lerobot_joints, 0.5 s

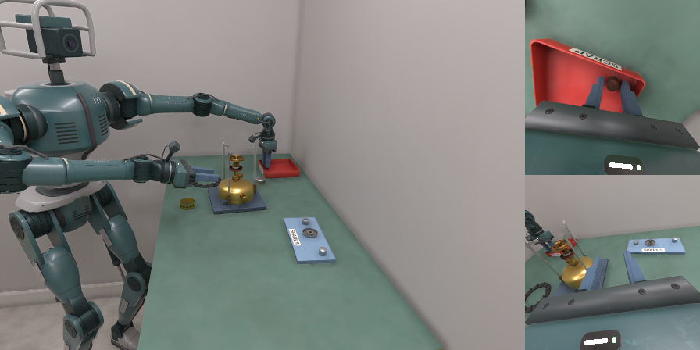R joints 87 23 -103 100 -4 -23 -86, 548 108 188, 59 78 -22, 80 -60 1, 39. L joints 85 62 -109 32 -70 76 -163, 446 667 27, 0 0 -100, -76 64 0, 30. Torso joints 408. Base. Camera 1127 -662 590, -43 82 -38, 88 48 4
{"right_j1.pos": 87.4, "right_j2.pos": 23.2, "right_j3.pos": -103.1, "right_j4.pos": 99.5, "right_j5.pos": -4.1, "right_j6.pos": -23.5, "right_j7.pos": -85.6, "right_grip.pos": 36, "left_j1.pos": 85.2, "left_j2.pos": 62.3, "left_j3.pos": -109.5, "left_j4.pos": 31.9, "left_j5.pos": -70.4, "left_j6.pos": 75.7, "left_j7.pos": -162.7, "left_grip.pos": 27, "t1.pos": 407.8, "forward.pos": 0.0, "left.pos": 0.0, "turn_left.pos": 0.0}

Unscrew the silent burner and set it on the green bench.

{"right_j1.pos": 78.6, "right_j2.pos": 9.3, "right_j3.pos": -103.0, "right_j4.pos": 100.0, "right_j5.pos": -9.9, "right_j6.pos": -39.1, "right_j7.pos": -85.9, "right_grip.pos": 36, "left_j1.pos": 99.9, "left_j2.pos": 68.9, "left_j3.pos": -109.8, "left_j4.pos": 49.0, "left_j5.pos": -80.2, "left_j6.pos": 84.4, "left_j7.pos": -156.8, "left_grip.pos": 28, "t1.pos": 407.8, "forward.pos": 0.0, "left.pos": 0.0, "turn_left.pos": 0.0}
